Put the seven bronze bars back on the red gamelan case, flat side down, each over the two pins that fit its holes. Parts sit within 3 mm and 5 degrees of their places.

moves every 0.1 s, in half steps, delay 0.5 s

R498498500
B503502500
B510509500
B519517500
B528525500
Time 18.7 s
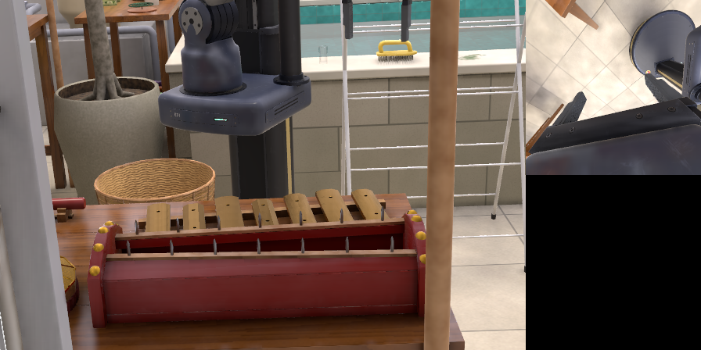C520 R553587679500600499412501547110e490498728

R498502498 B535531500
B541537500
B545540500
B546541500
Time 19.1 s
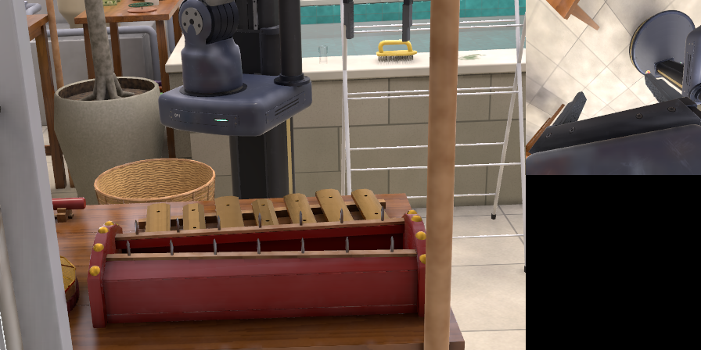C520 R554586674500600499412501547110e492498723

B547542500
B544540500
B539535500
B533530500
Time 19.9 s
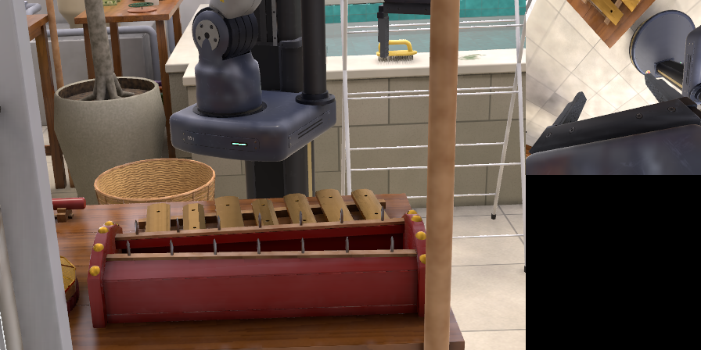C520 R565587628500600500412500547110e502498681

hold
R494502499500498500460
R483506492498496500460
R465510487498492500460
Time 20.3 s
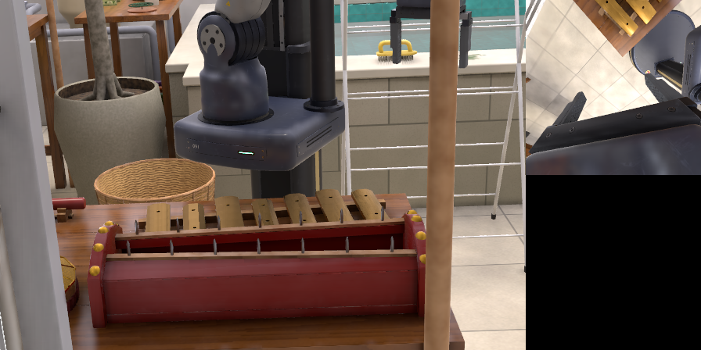C520 R568587615500600500412500547110e506498665

R445514483498488502460
R430520476496486502464
R414526470496486500500
R404530468496486500500
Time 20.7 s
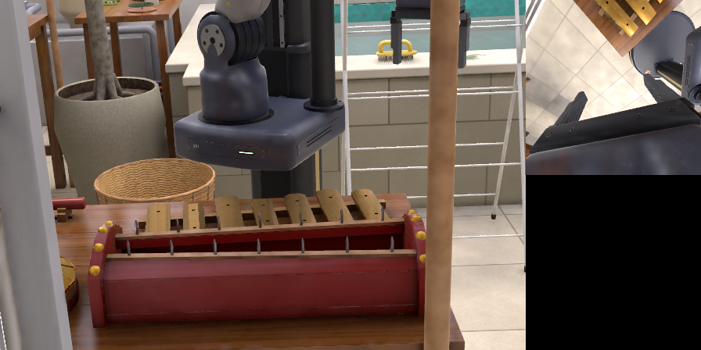C520 R568587615500600499411500546101e506498665

R402532467496488502500
R402534467494488501500
R402534467494486501500
R402536467496486502500
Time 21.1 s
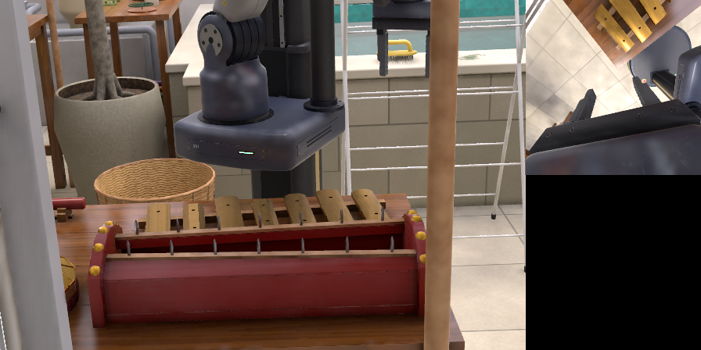C520 R555591611500600497407501538065e501497666

R404538468496486502500
R404540468496486502500
R404542468496486502500
R406544468494486501500
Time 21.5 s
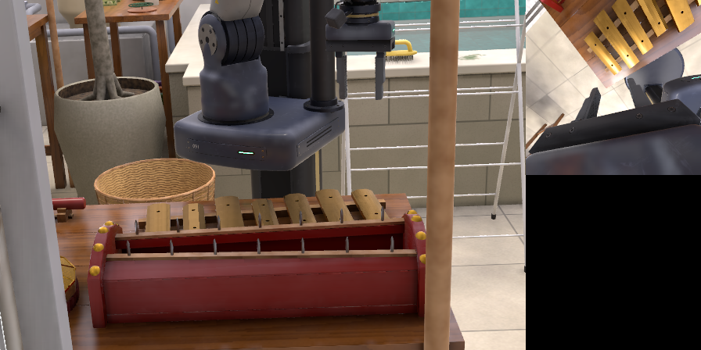C520 R534599604500600493404502528052e494495666

R410546470494488501500
R412550470496488502500
R414554470496486502500
R420560473496486502500
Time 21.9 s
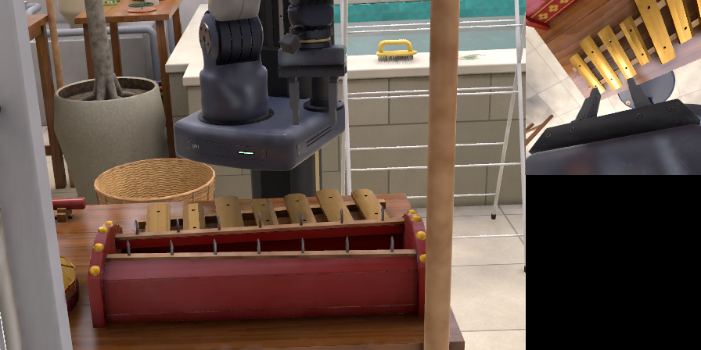C520 R513607596500600491402502518052e489495663

R432560476494486501500
R447558481494486501500
R465554489496488502500
R480544494496490502500
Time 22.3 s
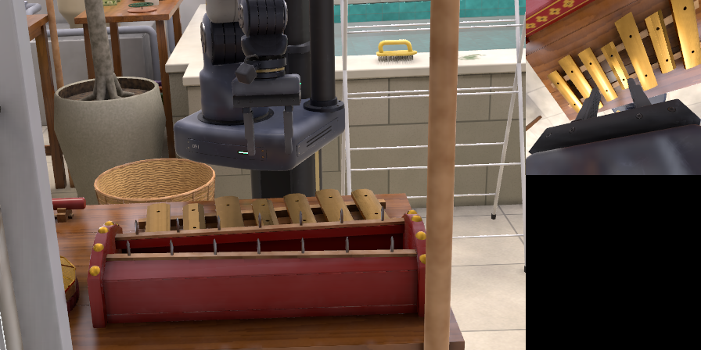C520 R491620589501599487400502506052e483498652

R490532497496490502500
R494520499
R498510500498498500500
hold
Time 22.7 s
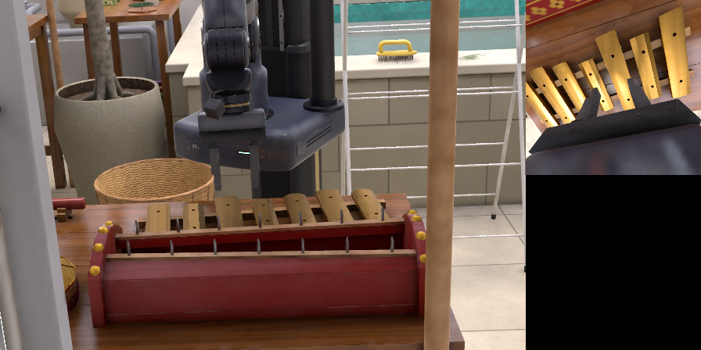C520 R479633584502599484400501496052e478504640

R500500502
hold
hold
R498502504
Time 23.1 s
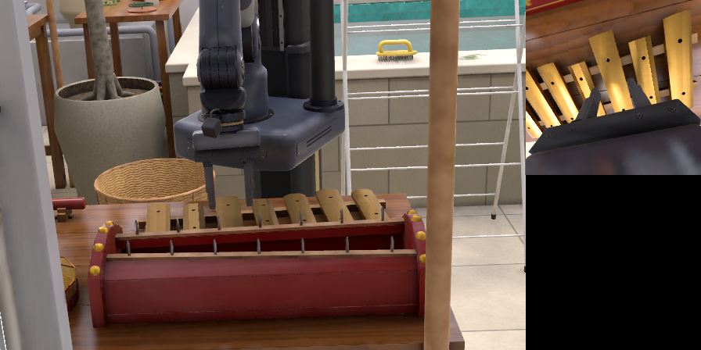C520 R478638584502598483400500491052e478506636

R493506511
R493510515502498502500
R495516510
R500520504500500500500
R500522502
R498522502
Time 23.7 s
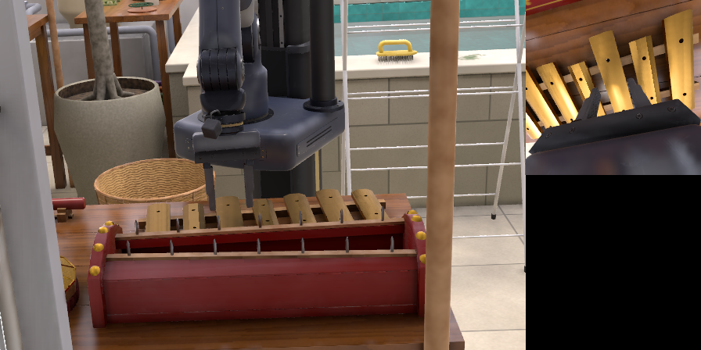C520 R478639584502598482400500491052e477507636

R498516502
R500508500500500500472
hold
R500500502
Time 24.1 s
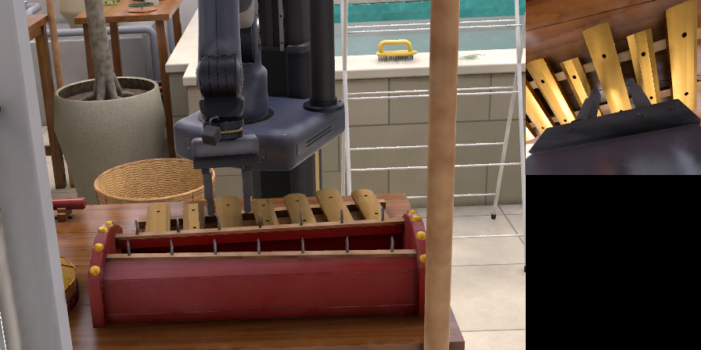C520 R477642586501599483400500490052e477509632

hold
hold
hold
R498492502
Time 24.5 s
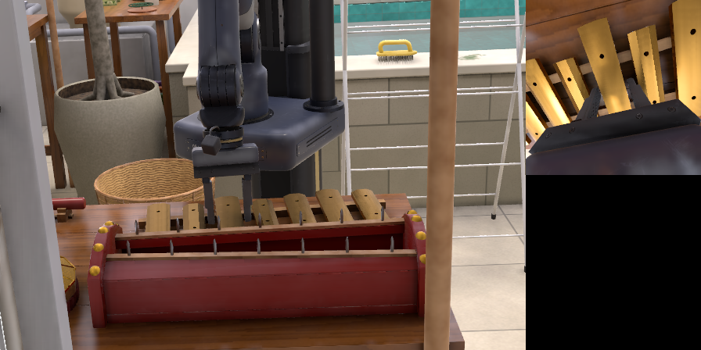C520 R477646586501599483400500490048e477511630

R498480502
R500460498498502500500
R504440496
R513422489500502500500
R524412474500504500500
R540418459
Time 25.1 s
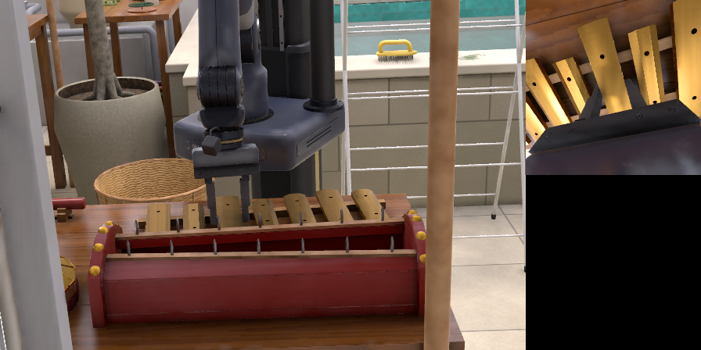C520 R477645586501599484400500490044e477511630

R553432446498502500500
R562448435498502500500
R566464432498502500500
R568476430498502500500
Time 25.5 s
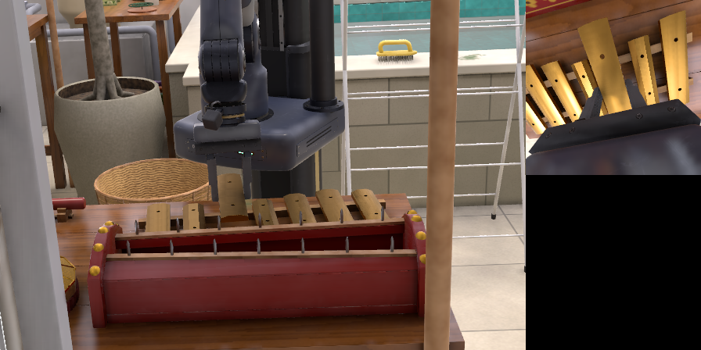C520 R480630583501599484400500493044e479503642

R570484430498502498500
R570490430498502498500
R570494430498502500500
R571494428498502500500
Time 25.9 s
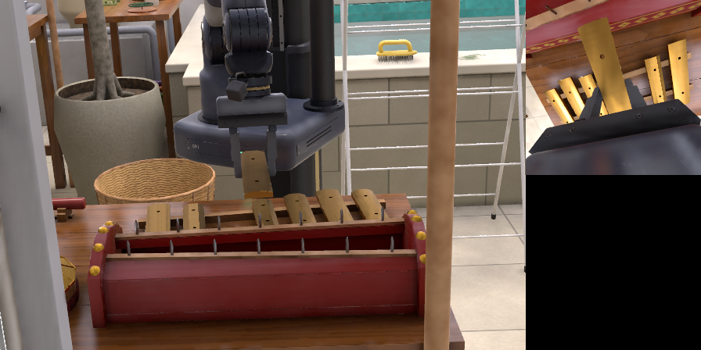C520 R493619569500599483400499495044e485504641

R570494430498502500500
R570494430498502500500
R566494433498504500500
R560494439
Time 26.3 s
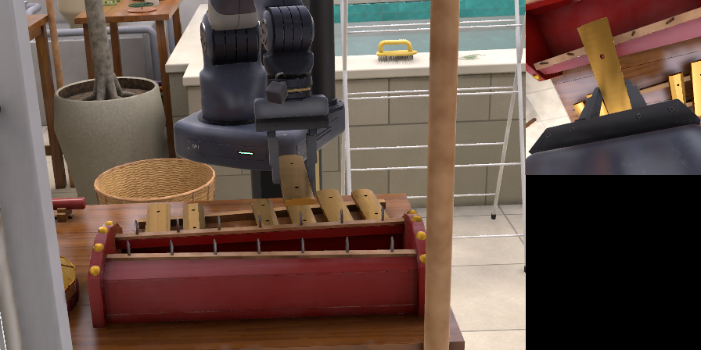C520 R507618555500599483400500496044e490509634

R551494446498502498500
R544494456
R535492467498502500500
R526492476498502500500
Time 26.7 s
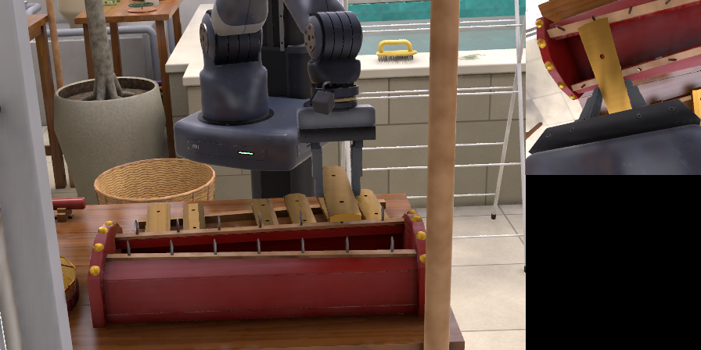C520 R524618538499599484400499499044e500524620

R517492485498502500500
R509494493
R502496498
R498500502
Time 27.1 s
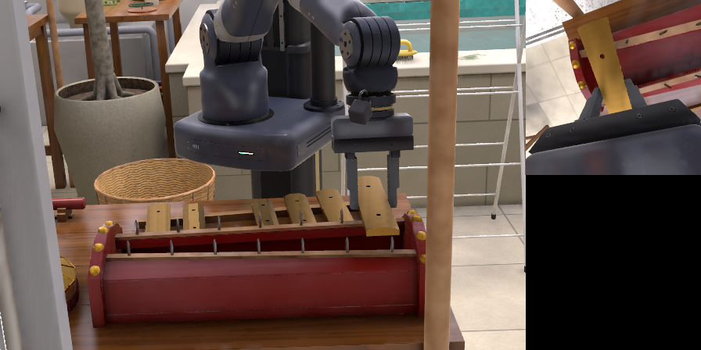C520 R534618527499599483400500501044e506535613

R498498502
hold
hold
hold
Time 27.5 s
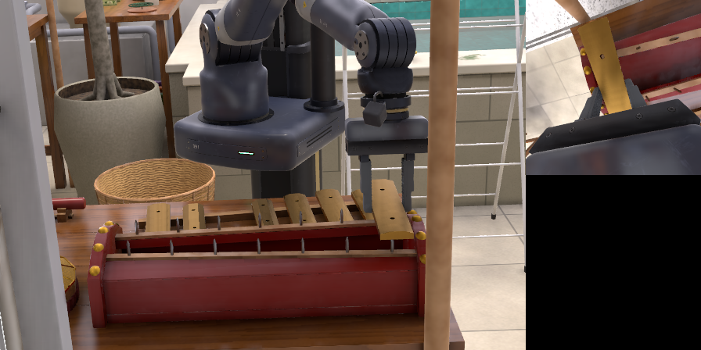C520 R536618525499599483400499501044e507539612

R500496504
R498500504
R498502502500502500500
R498504502
R498504502
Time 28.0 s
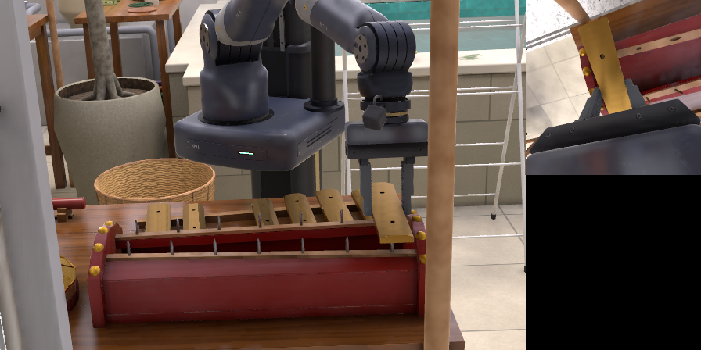C520 R536619525499599483400500502044e507539612

R500504504
R500504504
R500506504
R498506502
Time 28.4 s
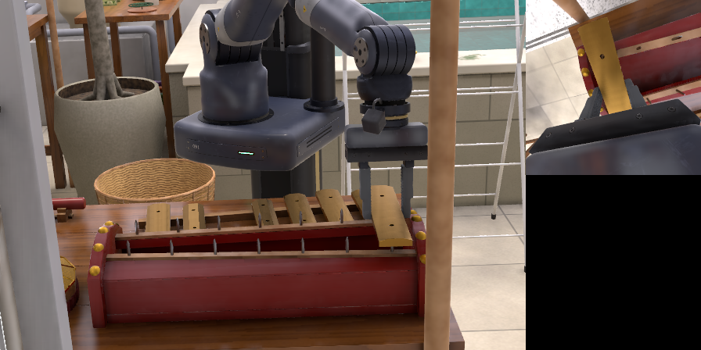C520 R536621525499599483400500502044e507540611

R498504502
R498502504
R500504504
R500504502
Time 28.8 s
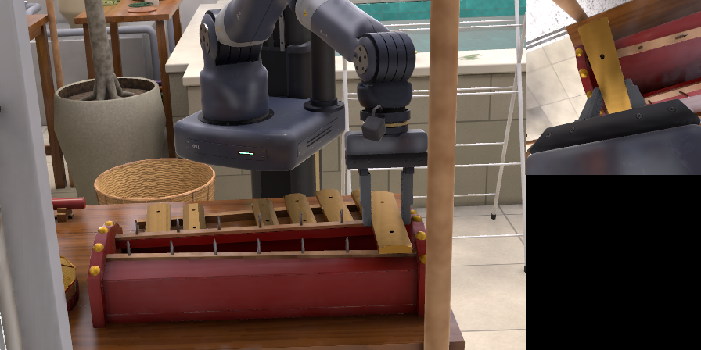C520 R536623525499599483400500502044e508541611

R498502502
R498500504498500500510
R498504502498500500504
hold
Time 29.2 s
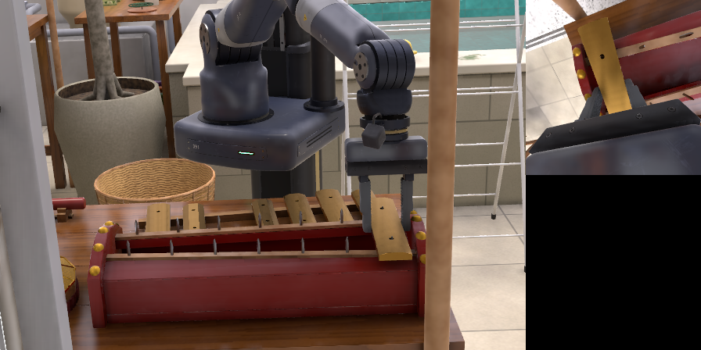C520 R536626525499599483400500502044e508542610

hold
R500500504
hold
hold
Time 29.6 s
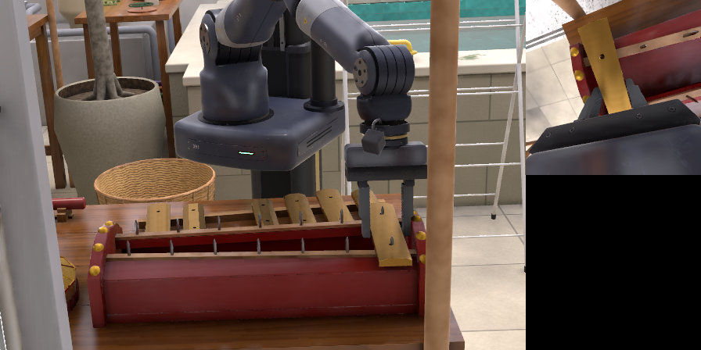C520 R535627524499598482400500502048e508542610

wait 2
R500496502
R500484502
R500470504500498500500
R499456512
R496454528500496500500
R489466559
R480480589500496500503
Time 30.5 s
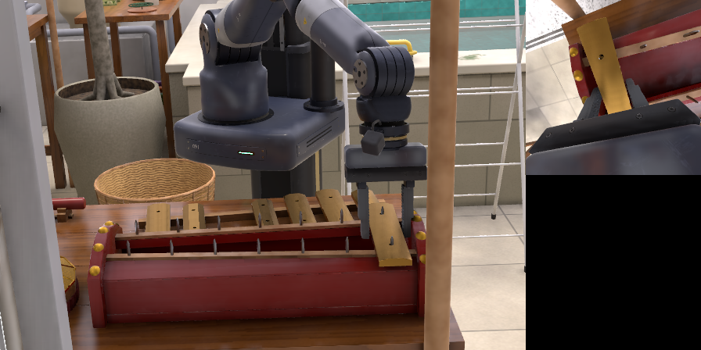C520 R536628525499598483400500502047e508543610

R479490603
R479496605500496500500
R479498603
R477498602502496500500
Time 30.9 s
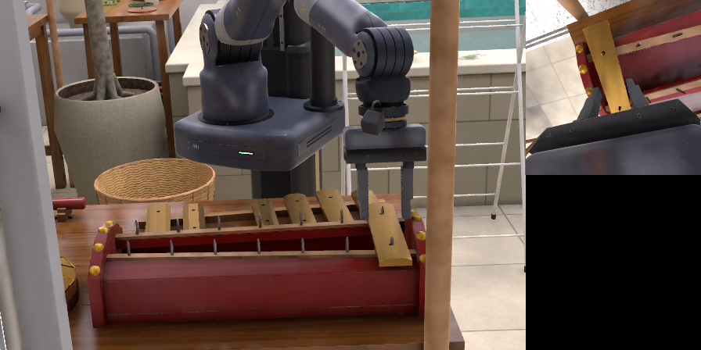C520 R535620527499598482400500500048e507537613

R479506601
R479516599502498500500
R480528597500496500500
R480538591
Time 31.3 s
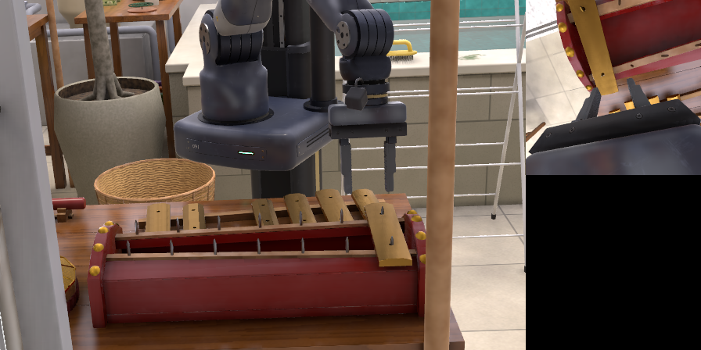C520 R531618550500598482400500497051e503515630

R485548579502496500500
R488550563
R490548545500496500500
R491542529
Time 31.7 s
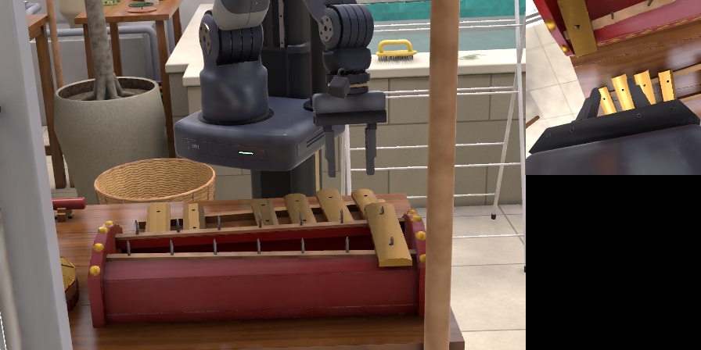C520 R527620569501598482400500495051e500508639

R494532518500498498500
R497522510
R498512504
R500504502
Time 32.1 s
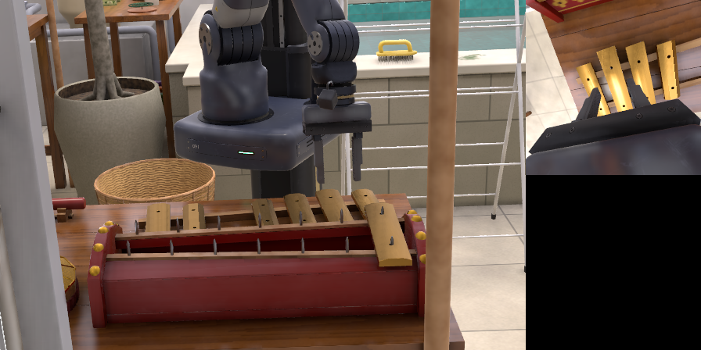C520 R524630586501598483400500493051e500505643

hold
hold
R498500502
R500506500
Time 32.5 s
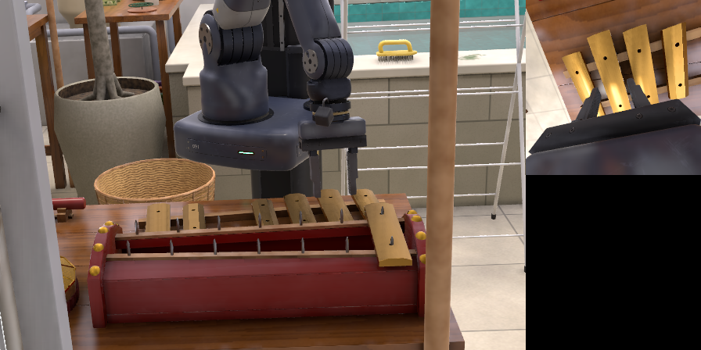C520 R523637590502598482400500491051e502508640

R500516500502498502500
R500524500
R500528500
R500524500
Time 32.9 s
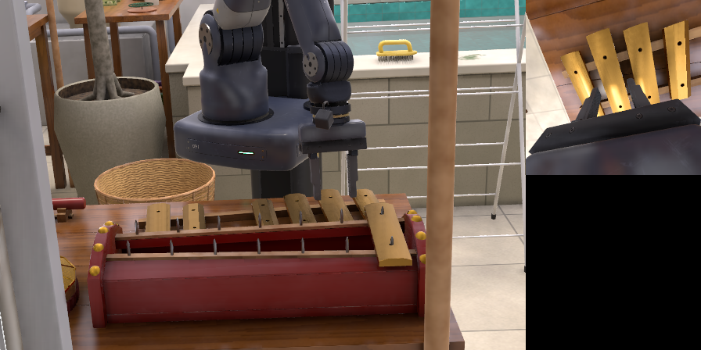C520 R523638590502598482400501491051e502508640

R498516502500500500472
R498508502
hold
hold
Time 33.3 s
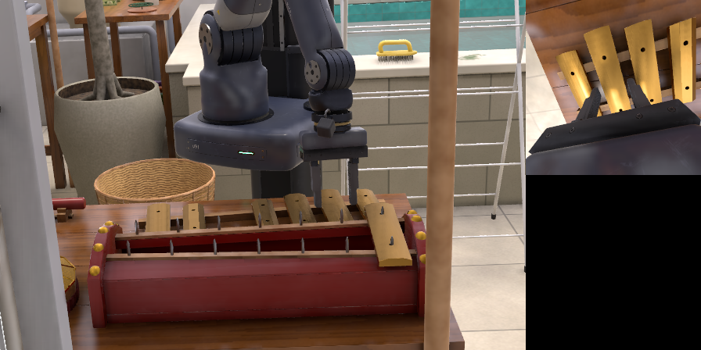C520 R524642590501599483401500490051e504510637

hold
hold
R500496500
R500484500
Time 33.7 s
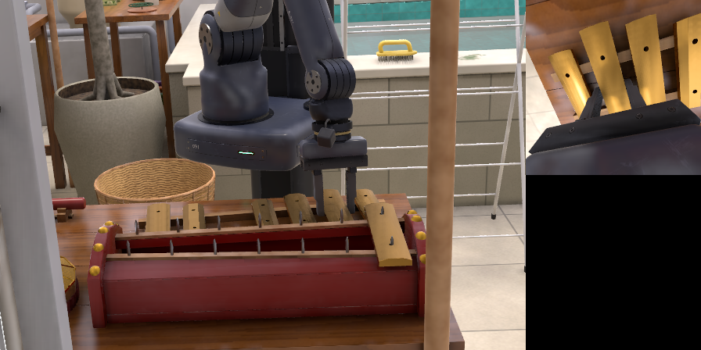C520 R524646590501599483401499490043e505513634

R500468500498502500500
R498444496498504500500
R497424488
R499414464500504498500
R499418444
R497432421498504500500
R496448407
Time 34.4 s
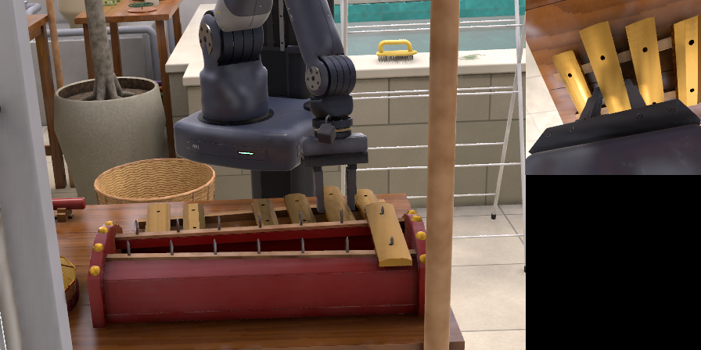C520 R524643590501599483400499491042e504511636

R497464401498504500500
R497476399
R497486397498502500500
R497492397498504500500
